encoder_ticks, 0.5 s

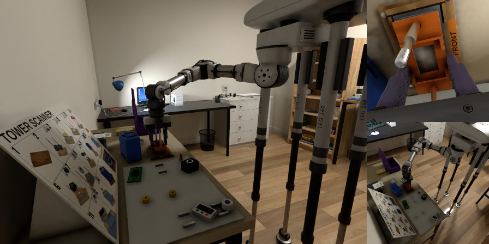R joints 73 96 -103 107 -87 75 -55, 690 -164 870, 0 1 -100, -100 3 0, 49. Torso joints 668. Base. Camera 862 607 1160, -34 -91 -24, -93 36 -3
2874,3144,877,3269,1058,2906,1424,49,668,0,0,2048

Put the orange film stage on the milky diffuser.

2874,3144,877,3270,1058,2905,1424,60,668,0,0,2048
